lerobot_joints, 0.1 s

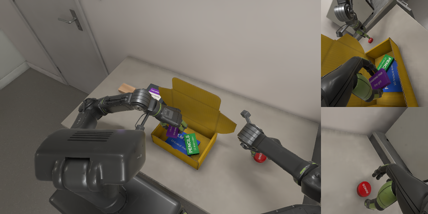R joints 112 47 -126 112 -117 85 -57, 485 -300 59, 0 -1 -100, 57 -82 1, 65, tips 15 7 124, 24 86 126, 6 87 125, -10 40 66, -22 39 59. L joints 56 38 -49 129 68 -82 0, 384 59 110, 17 3 -99, -29 96 -2, 43, tips 15 -17 124, 24 -74 125, 7 -74 125, -10 -42 56, -22 -42 51. Torso joints 389. Base. Camera 9 -192 874, 47 38 -80, 53 -84 -9
{"right_j1.pos": 111.6, "right_j2.pos": 47.3, "right_j3.pos": -126.2, "right_j4.pos": 112.4, "right_j5.pos": -117.5, "right_j6.pos": 85.2, "right_j7.pos": -57.1, "right_grip.pos": 67, "right_thumb_x.pos": 14.5, "right_thumb_y.pos": 7.0, "right_thumb_z.pos": 124.4, "right_index_x.pos": 23.8, "right_index_y.pos": 86.4, "right_index_z.pos": 125.7, "right_middle_x.pos": 6.2, "right_middle_y.pos": 86.6, "right_middle_z.pos": 125.3, "right_ring_x.pos": -10.0, "right_ring_y.pos": 39.7, "right_ring_z.pos": 65.8, "right_little_x.pos": -21.6, "right_little_y.pos": 39.0, "right_little_z.pos": 59.4, "left_j1.pos": 55.7, "left_j2.pos": 38.5, "left_j3.pos": -49.1, "left_j4.pos": 129.0, "left_j5.pos": 68.0, "left_j6.pos": -81.7, "left_j7.pos": -0.4, "left_grip.pos": 45, "left_thumb_x.pos": 15.0, "left_thumb_y.pos": -16.5, "left_thumb_z.pos": 124.2, "left_index_x.pos": 24.0, "left_index_y.pos": -74.4, "left_index_z.pos": 125.2, "left_middle_x.pos": 6.5, "left_middle_y.pos": -74.4, "left_middle_z.pos": 124.9, "left_ring_x.pos": -10.4, "left_ring_y.pos": -42.0, "left_ring_z.pos": 56.2, "left_little_x.pos": -21.9, "left_little_y.pos": -41.8, "left_little_z.pos": 51.0, "t1.pos": 389.0, "forward.pos": 0.0, "left.pos": 0.0, "turn_left.pos": 0.0}

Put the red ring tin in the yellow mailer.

{"right_j1.pos": 110.9, "right_j2.pos": 47.0, "right_j3.pos": -126.2, "right_j4.pos": 112.0, "right_j5.pos": -117.8, "right_j6.pos": 84.8, "right_j7.pos": -56.8, "right_grip.pos": 67, "right_thumb_x.pos": 14.6, "right_thumb_y.pos": 6.7, "right_thumb_z.pos": 124.4, "right_index_x.pos": 23.8, "right_index_y.pos": 86.6, "right_index_z.pos": 125.7, "right_middle_x.pos": 6.2, "right_middle_y.pos": 86.3, "right_middle_z.pos": 125.3, "right_ring_x.pos": -10.1, "right_ring_y.pos": 39.8, "right_ring_z.pos": 65.8, "right_little_x.pos": -21.3, "right_little_y.pos": 38.9, "right_little_z.pos": 59.5, "left_j1.pos": 55.1, "left_j2.pos": 38.7, "left_j3.pos": -49.3, "left_j4.pos": 128.9, "left_j5.pos": 67.4, "left_j6.pos": -81.2, "left_j7.pos": -0.8, "left_grip.pos": 30, "left_thumb_x.pos": 16.4, "left_thumb_y.pos": -30.3, "left_thumb_z.pos": 122.2, "left_index_x.pos": 23.1, "left_index_y.pos": -68.3, "left_index_z.pos": 124.3, "left_middle_x.pos": 6.2, "left_middle_y.pos": -69.3, "left_middle_z.pos": 123.9, "left_ring_x.pos": -10.6, "left_ring_y.pos": -42.2, "left_ring_z.pos": 56.1, "left_little_x.pos": -21.4, "left_little_y.pos": -41.3, "left_little_z.pos": 51.2, "t1.pos": 389.0, "forward.pos": 0.0, "left.pos": 0.0, "turn_left.pos": 0.0}
